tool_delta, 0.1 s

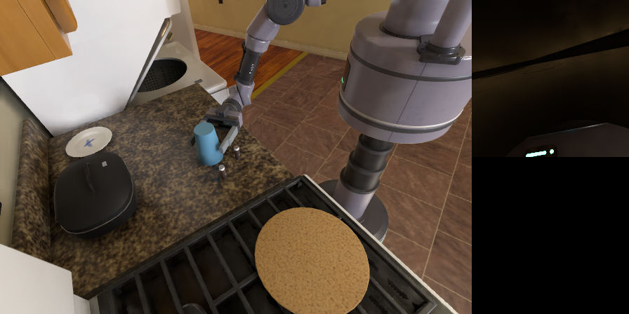R -131 473 506, -38 0 -92, 92 0 -38, 91. Camera 529, -7 72 69, 99 10 0

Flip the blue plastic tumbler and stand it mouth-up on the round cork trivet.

R500500500500500500474
